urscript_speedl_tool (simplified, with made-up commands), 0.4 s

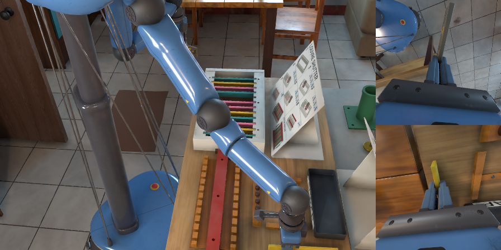R 230 1072 648, 0 100 0, 9 0 100, 10. L -93 973 1688, 4 100 4, 59 -6 81, 7. Base. Camera 1118, -4 66 75, 100 6 0

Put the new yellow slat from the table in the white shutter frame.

right: speedl(in_tool([-0.001, 0.000, -0.007, 0.00, 0.00, 0.00]), a=5)
right: rq_move(255)
left: speedl(in_tool([0.000, 0.000, 0.000, 0.00, 0.00, 0.00]), a=5)
left: rq_move(255)
set_base([0.000, 0.000, 0.000])
